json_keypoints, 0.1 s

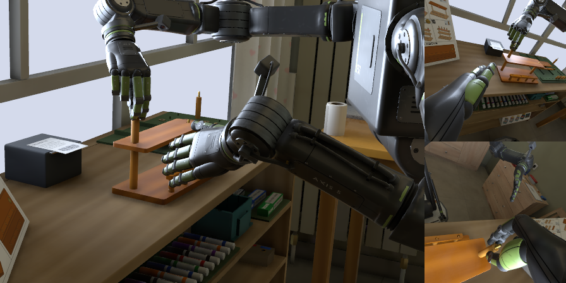R 521 -63 172, -3 5 -100, -42 91 6, 11, tips 15 34 125, 24 58 127, 6 60 126, -10 41 66, -22 39 60. L 336 202 158, -35 -74 -57, -93 37 7, 30, tips 56 -104 74, 27 -144 97, 4 -154 102, -18 -145 97, -40 -123 85. Base. Camera 372 1247 469, 0 -97 -26, -100 -1 6
{"right": {"points": [524.7, -69.6, 291.5, 527.6, -76.9, 170.8, 514.7, -49.1, 172.7], "thumb": [15.3, 33.6, 124.6], "index": [24.0, 58.3, 126.5], "middle": [6.0, 60.5, 125.7], "ring": [-9.5, 40.5, 65.6], "little": [-21.7, 38.7, 59.7]}, "left": {"points": [377.0, 291.7, 226.3, 312.4, 211.7, 159.6, 358.6, 193.1, 155.9], "thumb": [55.5, -103.9, 74.4], "index": [26.7, -143.9, 96.5], "middle": [4.1, -153.8, 102.0], "ring": [-17.5, -144.9, 97.1], "little": [-40.0, -123.2, 84.8]}, "base": [0.0, 0.0, 0.000]}

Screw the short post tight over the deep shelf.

{"right": {"points": [525.2, -69.3, 291.3, 526.0, -72.4, 170.9, 517.7, -54.2, 172.0], "thumb": [15.3, 37.4, 124.6], "index": [23.5, 54.8, 125.0], "middle": [6.0, 56.6, 125.5], "ring": [-9.5, 40.3, 65.0], "little": [-21.5, 38.7, 59.7]}, "left": {"points": [377.2, 291.8, 226.3, 312.8, 211.8, 159.6, 358.9, 193.2, 155.9], "thumb": [55.7, -103.8, 75.0], "index": [26.7, -143.4, 96.7], "ring": [-17.2, -145.2, 96.7], "little": [-40.0, -123.6, 84.0]}, "base": [0.0, 0.1, 0.000]}
